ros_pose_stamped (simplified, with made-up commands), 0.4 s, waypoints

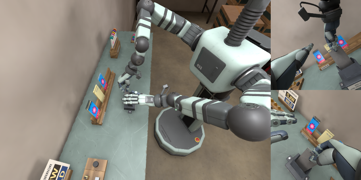R 516 -146 146, -4 30 -95, 92 -36 -15, 1, tips 13 32 105, 20 47 106, 6 45 106, -8 34 48. L 493 -41 158, 34 -43 -83, -83 28 -49, 25, tips 47 -87 62, 22 -120 81, 3 -129 86, -15 -122 82. Base. Camera 648 300 758, -24 -55 -80, -92 40 0
right_pose: {position: {x: 0.5160, y: -0.1455, z: 0.1464}, orientation: {x: -0.821, y: -0.549, z: -0.070, w: 0.138}}
right_gripper: {position: 0.0013}
right_thumb: {thumb_x: 0.0134, thumb_y: 0.0320, thumb_z: 0.1050}
right_index: {index_x: 0.0197, index_y: 0.0471, index_z: 0.1058}
right_middle: {middle_x: 0.0060, middle_y: 0.0448, middle_z: 0.1060}
right_ring: {ring_x: -0.0084, ring_y: 0.0336, ring_z: 0.0482}
left_pose: {position: {x: 0.4927, y: -0.0407, z: 0.1577}, orientation: {x: -0.527, y: 0.799, z: -0.288, w: 0.025}}
left_gripper: {position: 0.0247}
left_thumb: {thumb_x: 0.0467, thumb_y: -0.0874, thumb_z: 0.0625}
left_index: {index_x: 0.0223, index_y: -0.1205, index_z: 0.0813}
left_middle: {middle_x: 0.0031, middle_y: -0.1288, middle_z: 0.0859}
left_ring: {ring_x: -0.0150, ring_y: -0.1216, ring_z: 0.0820}
base: {forward: 0.0000, left: 0.0000, turn_left: 0.000}

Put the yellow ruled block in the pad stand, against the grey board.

right_pose: {position: {x: 0.5163, y: -0.1459, z: 0.1620}, orientation: {x: -0.821, y: -0.549, z: -0.070, w: 0.138}}
right_gripper: {position: 0.0213}
right_thumb: {thumb_x: 0.0133, thumb_y: 0.0209, thumb_z: 0.1041}
right_index: {index_x: 0.0196, index_y: 0.0586, index_z: 0.1047}
right_middle: {middle_x: 0.0060, middle_y: 0.0574, middle_z: 0.1049}
right_ring: {ring_x: -0.0084, ring_y: 0.0336, ring_z: 0.0521}
left_pose: {position: {x: 0.4928, y: -0.0406, z: 0.1578}, orientation: {x: -0.527, y: 0.799, z: -0.288, w: 0.025}}
left_thumb: {thumb_x: 0.0466, thumb_y: -0.0877, thumb_z: 0.0625}
left_middle: {middle_x: 0.0032, middle_y: -0.1281, middle_z: 0.0866}
left_ring: {ring_x: -0.0153, ring_y: -0.1221, ring_z: 0.0814}
base: {forward: -0.0001, left: 0.0001, turn_left: 0.000}
